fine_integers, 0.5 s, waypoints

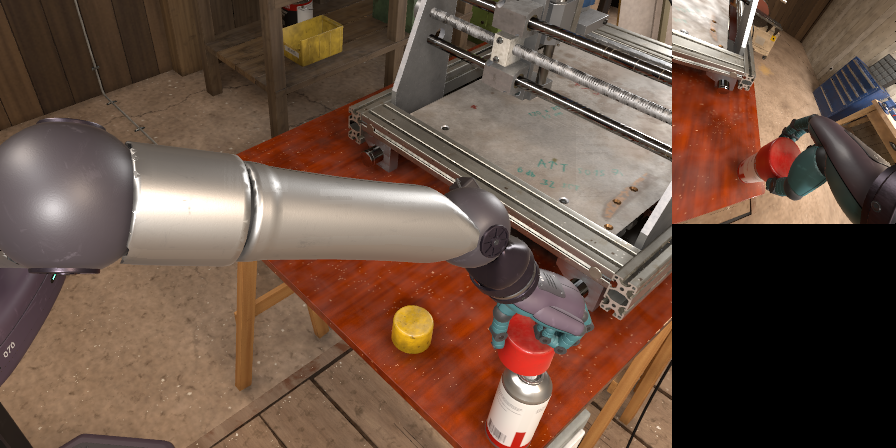R 749 70 207, -1 0 -100, 98 18 -1, 57, tips 15 9 125, 24 81 125, 7 82 125, -10 43 56, -22 42 51. Camera 553 -389 804, -7 73 -68, 100 9 0
74852,6956,20700,-20134,-24057,87,5709,1536,903,12462,2442,8064,12526,657,8161,12522,-1003,4294,5601,-2177,4157,5074

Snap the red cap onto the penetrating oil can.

75726,6036,20422,-20184,-24061,56,4258,1847,5469,11171,2187,5691,12032,576,5665,11815,-1014,4320,5585,-2139,4158,5071
